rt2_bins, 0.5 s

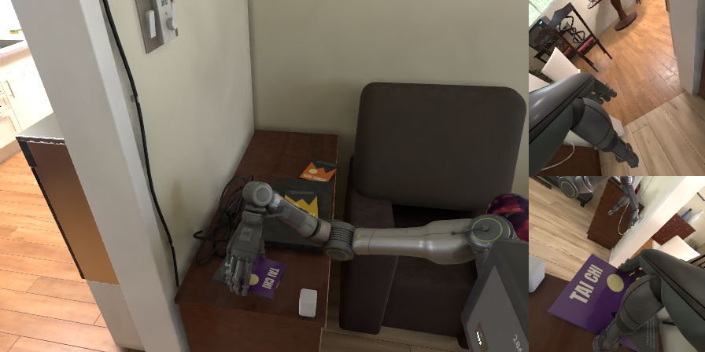R 725 -211 857, -2 4 -100, 18 98 4, 114, tips 18 -22 143, 25 129 146, 5 127 149, -15 127 144, -33 115 126. L 729 266 804, 0 0 -100, -100 0 0, 114, tips 18 13 147, 25 -124 148, 5 -125 149, -15 -125 145, -33 -123 122. Camera 516 510 1719, 18 -81 -56, -98 -20 -3

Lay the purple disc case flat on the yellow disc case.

0 102 39 131 128 127 64 0 128 122 126 129 131 127 129 130 127 128 128 128 128 128 128 128 128 128 128 128 128 0 128 128 128 128 128 128 128 128 128 128 128 128 128 128 128
